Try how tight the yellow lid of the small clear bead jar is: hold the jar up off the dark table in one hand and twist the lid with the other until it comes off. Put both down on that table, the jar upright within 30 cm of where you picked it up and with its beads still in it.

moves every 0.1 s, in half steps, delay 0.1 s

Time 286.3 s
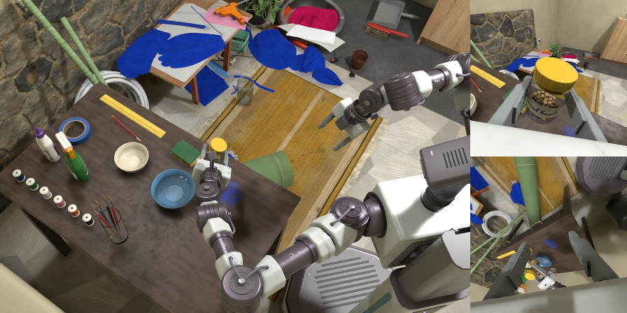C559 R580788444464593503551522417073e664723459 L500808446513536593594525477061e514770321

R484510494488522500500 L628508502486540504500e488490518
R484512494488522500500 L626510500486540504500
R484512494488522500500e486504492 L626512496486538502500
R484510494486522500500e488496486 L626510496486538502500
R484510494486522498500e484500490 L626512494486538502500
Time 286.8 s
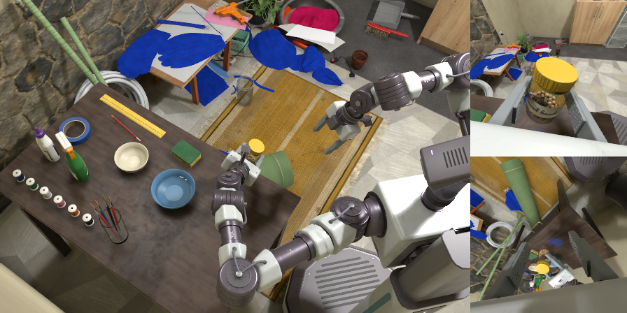C559 R576791442465594499533511406073e660724458 L532811446541547578580523445061e510769327

R484510494486522498500e480508498 L622512492486538500500
R482510494488522500500 L620512490486538500500
R484510494488522500500 L608512488488534500500
R486508494488520500500 L592510488490530500500
R488508494490518500500 L572506490492524498500
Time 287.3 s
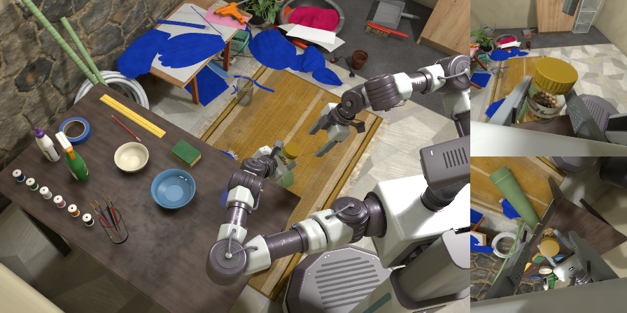C559 R571794441466594494513499401073e655727459 L562815444563555555557515419061e503771341

R490506494492514500500 L552504492494516498500
L530502494496510500500
R500498498498504500500
hold
hold
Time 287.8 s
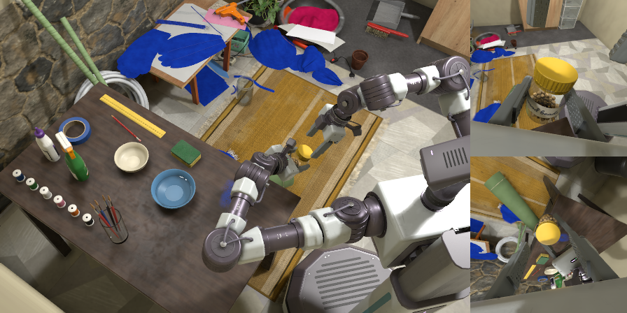C559 R569795441465594493507496400073e654729459 L567815443566556550552513416061e501773346

L502498498
hold
hold
hold
hold
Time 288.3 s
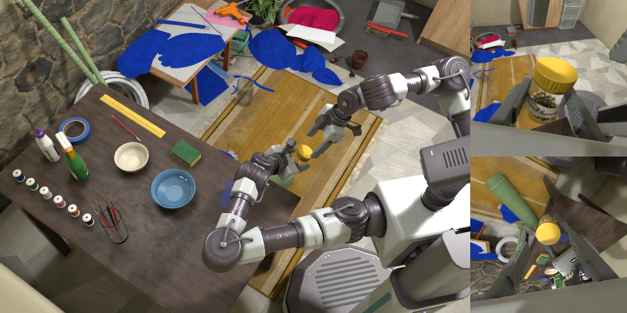C559 R569795441465594493507496400073e654728459 L567815443566556550552513416061e501773346

R500504500496510500500
R498510500492520498500
R496516498490528498500
R494520496488532498500
R492524496488534498500
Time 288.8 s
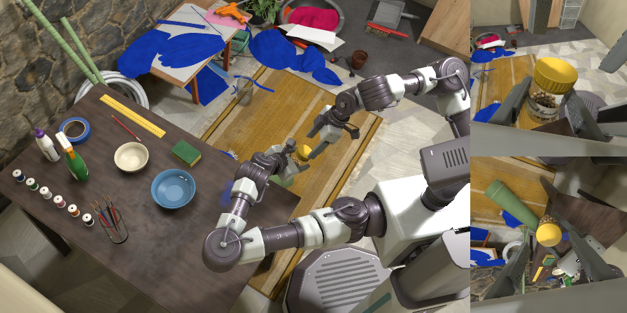C559 R568798441465594493490489401073e652732460 L567815443566556550552513416061e501773346

R492524498488534498500
R492524498490528498500
R494520498492524500500
R496516498494518500500
R498510498494512500500
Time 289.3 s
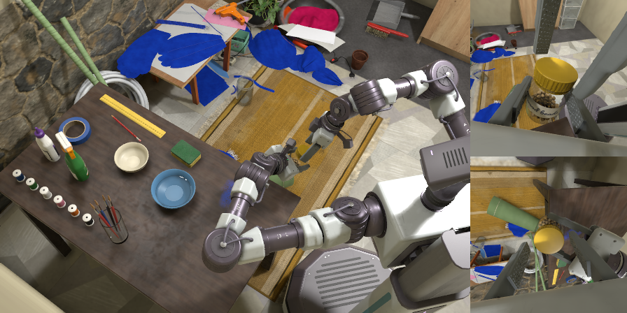C559 R566804441465593493467481408073e649737462 L567815443566556550552513416061e501773346

hold
R502500498500502500500
hold
R502498498500500500467
R502500498
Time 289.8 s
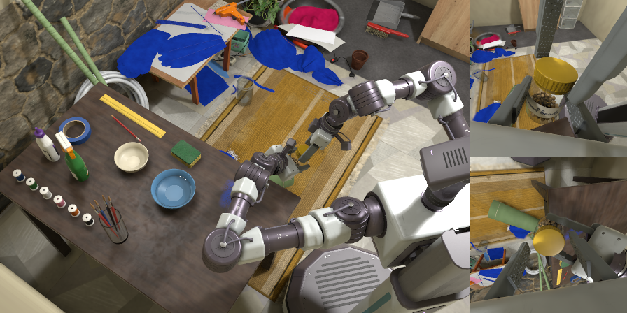C559 R565804441465594493464480409073e648738462 L567815443566556550552513416061e501773346

hold
hold
hold
R502498500
hold
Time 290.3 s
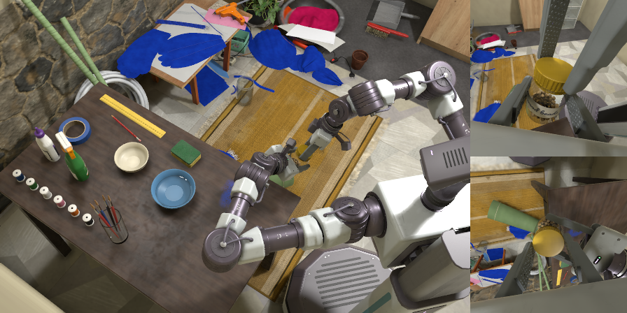C559 R565805441465594493464480409053e648738462 L567815443566556550552513416061e501773346

hold
hold
hold
hold
hold
R502498500506486502500
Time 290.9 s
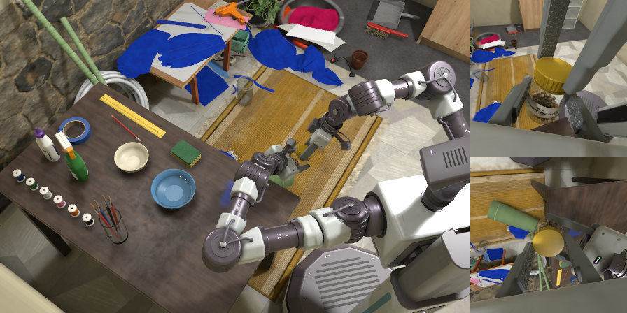C559 R565805441465594493464480409052e648738462 L567815443566556550552513416061e501773346

R502498500514468504500
R504498498522444504500
R504498498528428506500e506478490
R502498498534410508500
R502498500540396508500 L504498498
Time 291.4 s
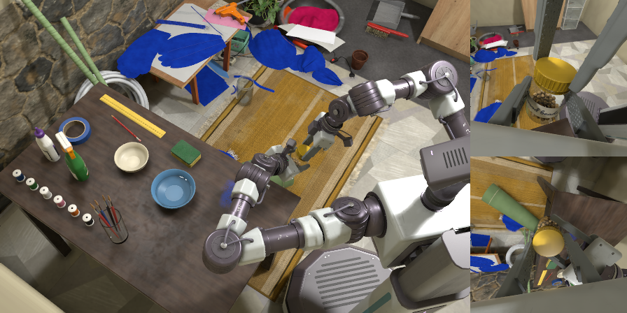C559 R565805441465593493503493400052e650734461 L567815443565556551554513417061e501773346

R502498500542390510500
R502498500542390510500e508470484
R502498500542392510500
R502498498542392510500 L504498498
R500498498542392510500
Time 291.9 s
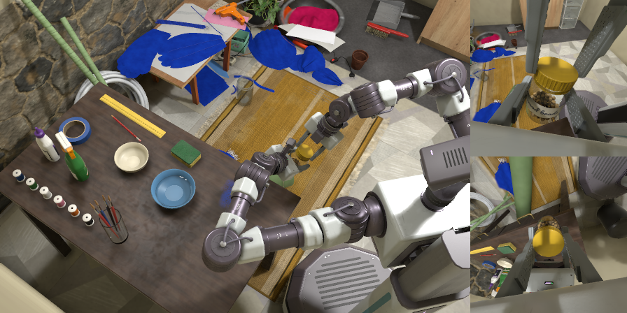C559 R566805441465593493581526447052e651728457 L567815443566556550553513416061e501773346

R500498500542390508500
R500498500540390508500e502472476
R500498500540390510500 L502500498
R502498498542392510500
R502498498542392510500
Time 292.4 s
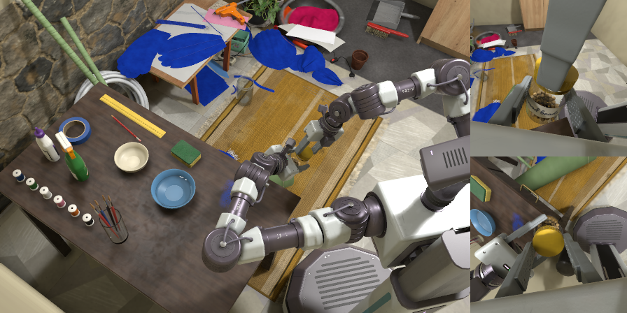C559 R565805441465594493583534545052e652721452 L566815443566556550553513416061e501773346

R502498498540390510500
R502498498540390508500e498476474
R502498500542392508500
R500498498540392508500
R500498498540390508500
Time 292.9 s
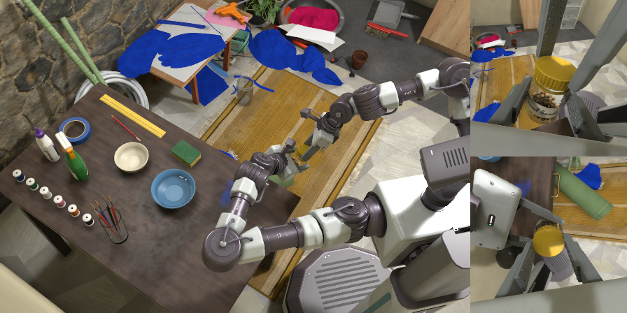C559 R566805441465594493496506600052e652715446 L566816443566556550553513416061e501773346

R502498498540392510500
R502498498540390510500e494480468 L504500498
R502498498542390508500
R500498498542392508500
R500498498540392508500e494492482
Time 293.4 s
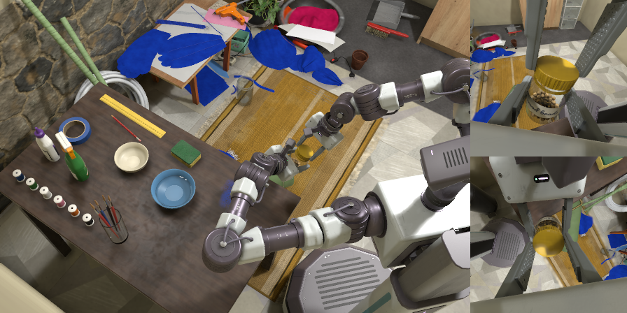C559 R566805441465594493423476559052e651711438 L567816443566556550552513416061e501773346

R502498498536404508500
R502498500530422506500
R502496498518454504500
R502494498506482502500
hold
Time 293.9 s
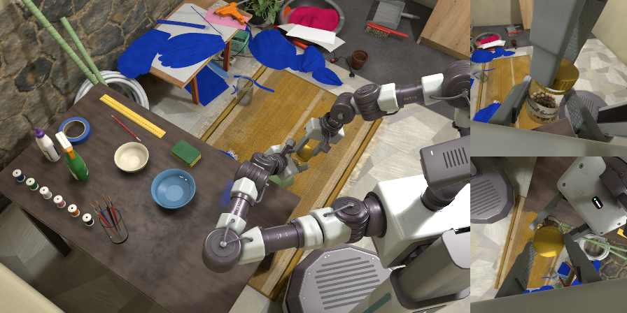C559 R566804441465594493407465493052e650709435 L566816443566556550552513416061e501773346

R504496500
hold
hold
hold
R502498498500500500514
hold
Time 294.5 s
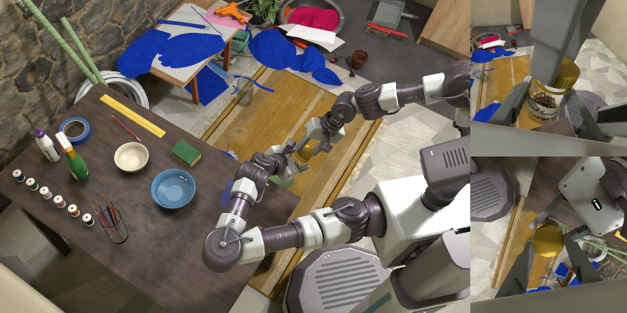C559 R566804441465593493407465493052e650709435 L567816443566556550552513416061e501773346

hold
hold
hold
hold
R502500498492522498500 L504498500502500496500
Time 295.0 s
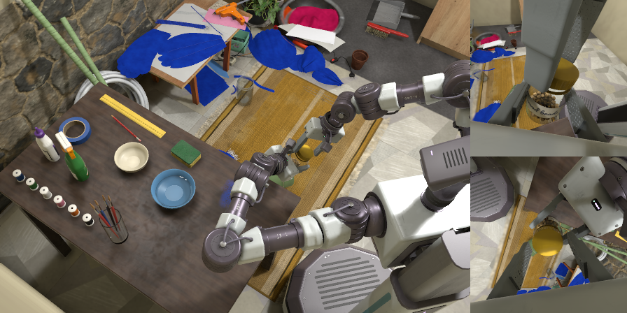C559 R566804441465593493407465493067e650709435 L567816443566556550552513416061e501773346

R502500498480558496500 L506498500502500492500
R502498500468588494500 L508498500502500488500
R502498498464596494500 L508498500504500486500
R502498500462598494500 L508498500504500484500
R502500498462600492500 L508496500504498484500
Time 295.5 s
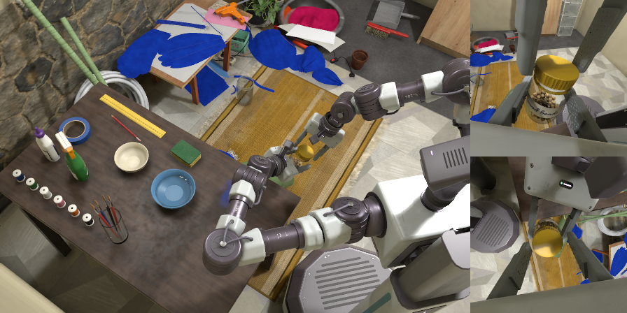C559 R566804441465593493425476562067e652712441 L568816443572548551553509416061e502773345

R502498498466578496500 L508496500504500484500
R502496498474538506500 L510496498504500484500
R502496498478506514500 L510498500504500484500
R502496498478494518500 L510496500502500484500
R500496498478492518500 L508496500502500484500
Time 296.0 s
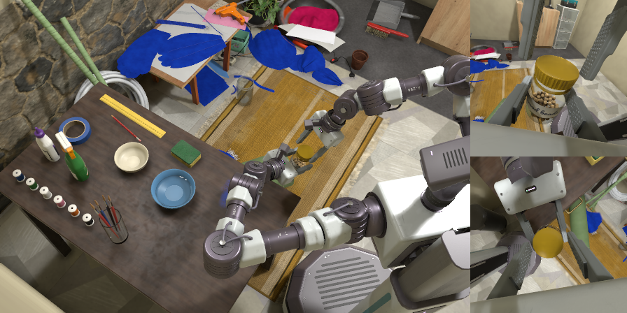C559 R566804441457589482450493586067e658718452 L570815444577536552554504416061e502773344

R500496498480492518500 L508496500502500486500
R502498496482494516500 L508496500504500488500
R502498496484496514500 L506496500504500490500
R502498496488496510500 L504498498502500492500
hold
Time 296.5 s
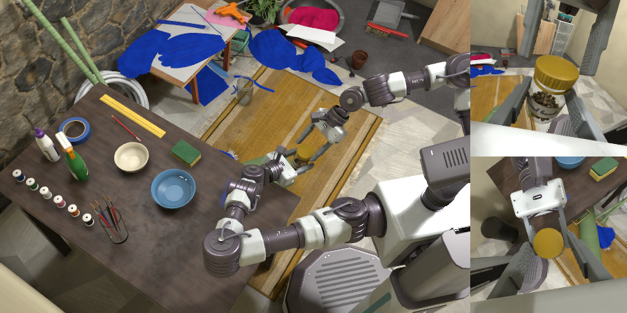C559 R565803440448578467446500584067e665727463 L571815444581526553555500416061e502773345

hold
L502498498
R502498498500500500474
R502498500
hold
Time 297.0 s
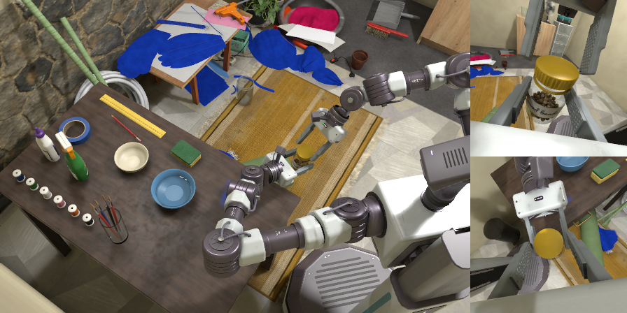C559 R565803440448578466446500584058e665727463 L571815444581526553555500416061e502773345

hold
hold
hold
hold
hold
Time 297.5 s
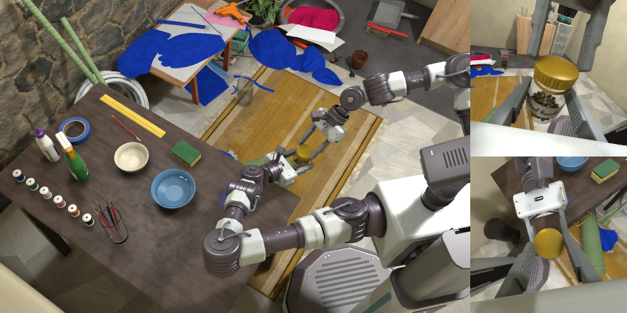C559 R565803440448578466446500584052e665727463 L571815444581526553555500416061e502773345

hold
hold
R502492500 L502500498
R502486500 L502504498
R502478498 L502508498
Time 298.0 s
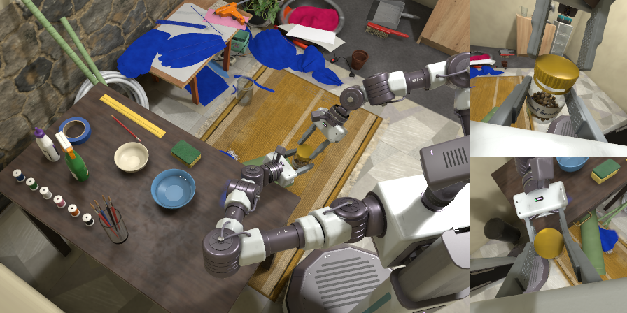C559 R565802440448578466446500584052e666727463 L571815444581526553555500416061e502774345

R502478498 L500508496
R502482498 L480502490500496500500
R502490498 L456498480500490500500
R500496492 L432496468500484500500
R496502486 L416498460500482500500e532474430
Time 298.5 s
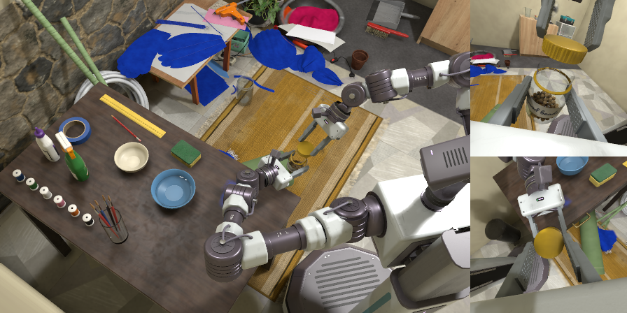C559 R565799440447578466446500584052e666725462 L563816440578526557560500420061e504770338

R490506476 L404496456500478500500e538472428
R486508470500500502500 L400496454502478500500
R482514464 L400496450502476500500
R482526460 L400496450500476500500
R482536462500500502500 L400498452500476500500
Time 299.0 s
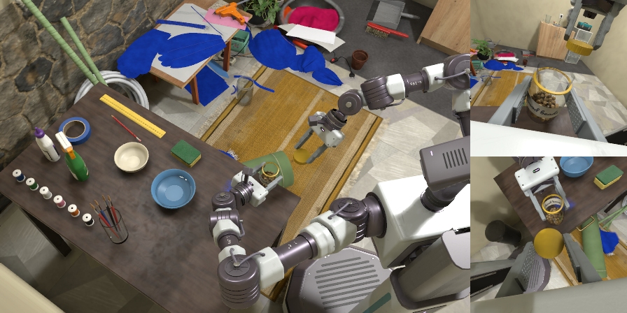C559 R561802432447578466446500584052e661727461 L537816428564526572575500433061e514763322

R484540468e466516498 L400498450500476500500e532498458
R488544472e466518500 L402498448500474500500
R490548474e466524502 L400498446500474500500
R490550476e468528502 L400502446500474500500
R490550480e470530502 L400504448500474500500
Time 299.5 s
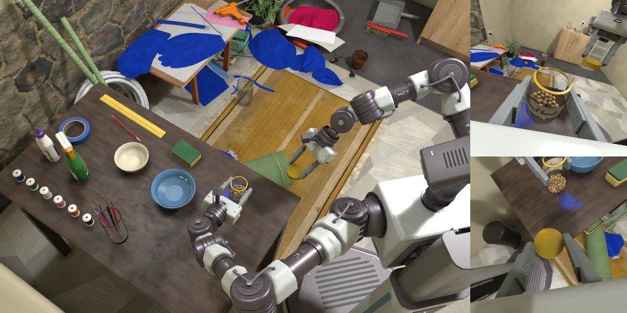C559 R557814425447577466446499584052e653732461 L511816415547526584587500451061e522763312

R492550482e470530502 L400504448500472500500
R494550482e470532504 L400506448500472502500
R496552484e470534502 L398510448500470500500
R496554486e472534502 L396514448500470500500
R496554488 L396520450500468500500
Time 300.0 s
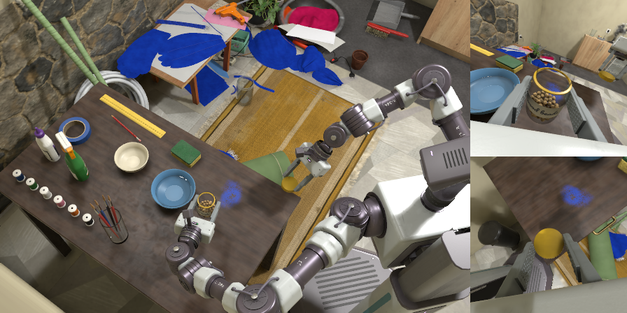C559 R555828421447578466446499584052e646740462 L485818402525526593597499474061e525769308

R496554488500500498500 L396524454500468502500
R496554490 L396536464500468500500
R496554494e478548506 L398544472500468500500
R498548494e486554512 L412550480500470500500
R500542496e488548510 L428552486500472502500
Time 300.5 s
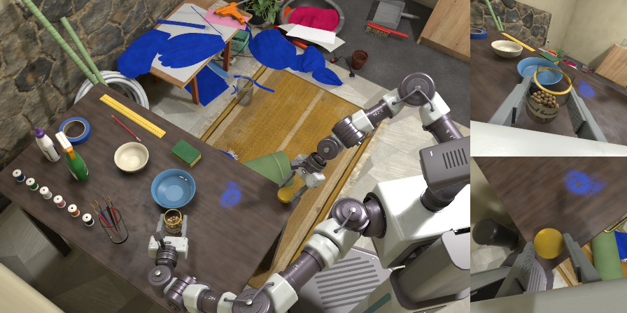C559 R553842419447578466446500584052e641752464 L458828393499526597600499501061e523781309

R502534498e490538506 L448548492500478502500
R500528498e494532506 L464544494498484500500
R502518498e498526506 L480532496498490500500
R502510500e498522504 L492518498500494500500
Re498514502 L498506500
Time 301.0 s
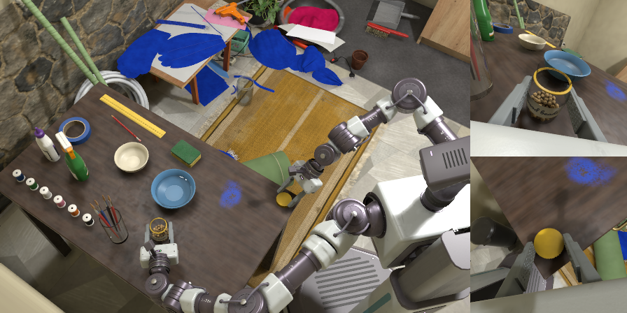C559 R553848419447578466446500584052e640759466 L450838392487526596599500514061e521789312

hold
R502504500500500498500
hold
hold
R500500500500500500500 L500498500
hold
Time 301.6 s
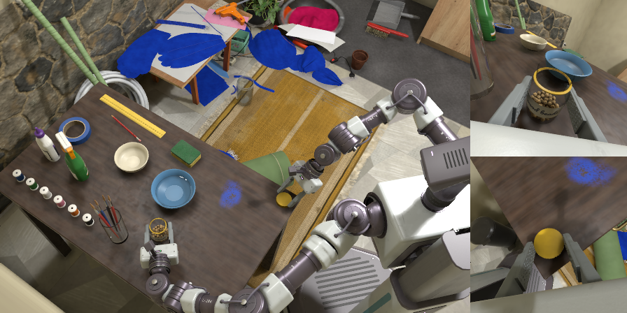C559 R553848419447578466446499584052e640760466 L449838392486526596599499514061e521789312

hold
hold
R502500500500500500516 L504500500500500500515
hold
hold
L502496500
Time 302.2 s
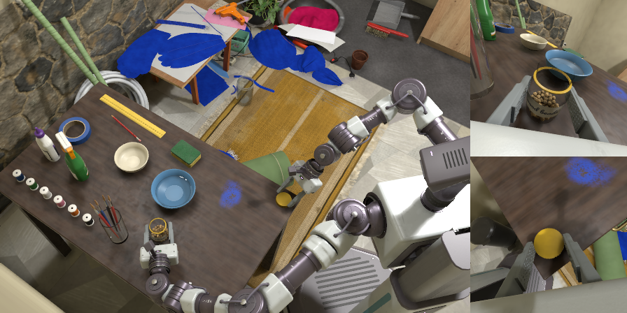C559 R553848419447578466446499584052e640760466 L449838391486526596599499514071e521789312

hold
R502498498
R502498498500500500514 L502498500500500500512
R506494500 L504496492
R510488504 L506492478
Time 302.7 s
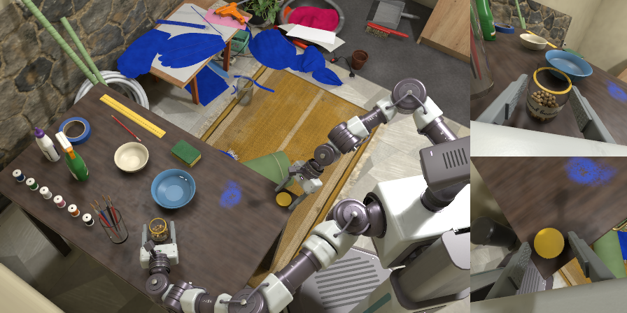C559 R553848419447578466446500584076e640759466 L449838392486526596599499514081e521789312

R516474510 L508484462
R520462512 L508476450
R522450512 L510464442
R524444510 L512454436
R520444512 L510450442
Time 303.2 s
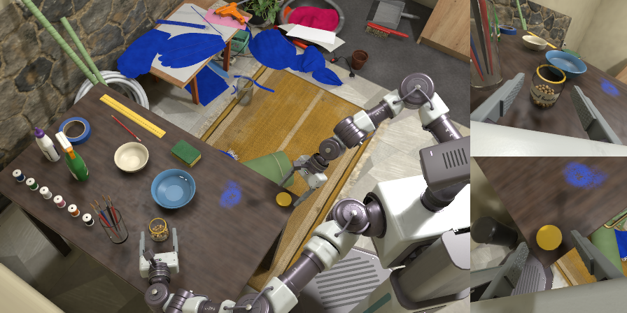C559 R557839421447578467446499584080e647752468 L451833380486526596599499514088e526784306

R516450508 L508450454
R510468504 L506466474
L504484490
R502498502
hold
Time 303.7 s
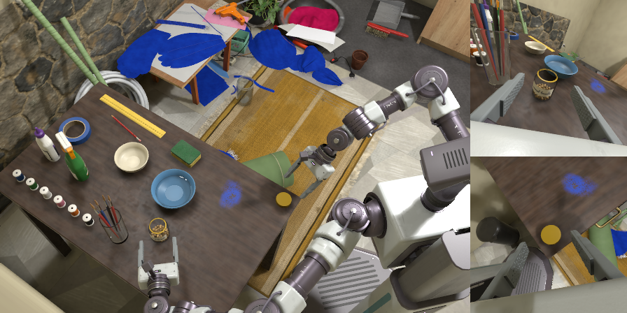C559 R560831423447578466446500584080e650747468 L452825372486526596599499514088e529780303

hold
hold
hold
R500498500
hold
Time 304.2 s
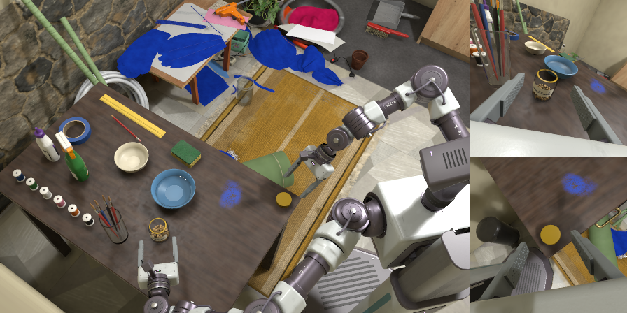C559 R559831423447578466446500584080e650747468 L452825372486526596599499514088e529781303

hold
hold
hold
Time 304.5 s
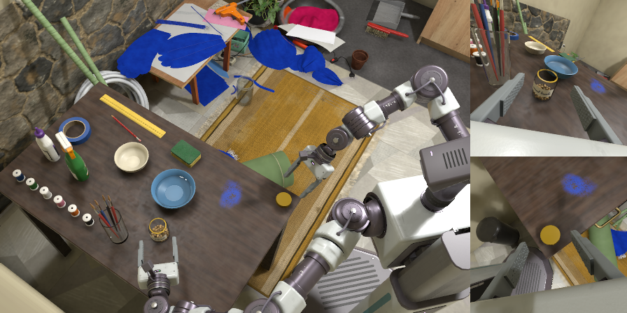C559 R559831423447578466446500584080e650747468 L452825372486526596599499514088e529781303

hold
hold
hold
hold
hold
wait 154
done
